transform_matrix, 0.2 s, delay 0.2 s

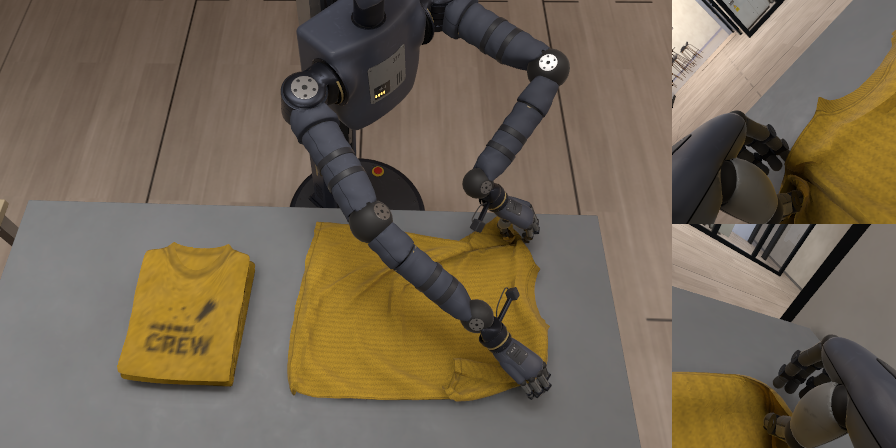R 833 -226 833, 37 8 -93, 93 6 38, 28, tips 15 26 125, 22 68 127, 5 70 127, -13 71 122, -29 73 110. L 574 33 833, 12 8 -99, -86 -49 -15, 29, tips 15 -25 125, 22 -69 126, 4 -69 125, -13 -70 122, -29 -73 110. Base. Camera 800 -738 2179, -38 30 -88, 67 74 -4
right matrix: -0.082 0.925 0.371 0.833 0.995 0.057 0.079 -0.226 0.052 0.376 -0.925 0.833; gripper: 0.028; thumb: 0.015 0.026 0.125; index: 0.022 0.068 0.127; middle: 0.005 0.070 0.127; ring: -0.013 0.071 0.122; little: -0.029 0.073 0.110
left matrix: 0.497 -0.859 0.123 0.574 -0.867 -0.490 0.084 0.033 -0.011 -0.149 -0.989 0.833; gripper: 0.029; thumb: 0.015 -0.025 0.125; index: 0.022 -0.069 0.126; middle: 0.004 -0.069 0.125; ring: -0.013 -0.070 0.122; little: -0.029 -0.073 0.110
base: 0.000 0.000 0.000

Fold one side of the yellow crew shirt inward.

right matrix: -0.083 0.925 0.372 0.835 0.995 0.057 0.080 -0.224 0.052 0.377 -0.925 0.833; gripper: 0.046; thumb: 0.015 0.016 0.125; index: 0.021 0.077 0.125; middle: 0.004 0.077 0.125; ring: -0.012 0.078 0.121; little: -0.028 0.079 0.109
left matrix: 0.498 -0.858 0.124 0.576 -0.867 -0.491 0.084 0.036 -0.011 -0.149 -0.989 0.833; gripper: 0.046; thumb: 0.015 -0.017 0.125; index: 0.021 -0.077 0.125; middle: 0.004 -0.078 0.125; ring: -0.013 -0.077 0.121; little: -0.028 -0.079 0.109
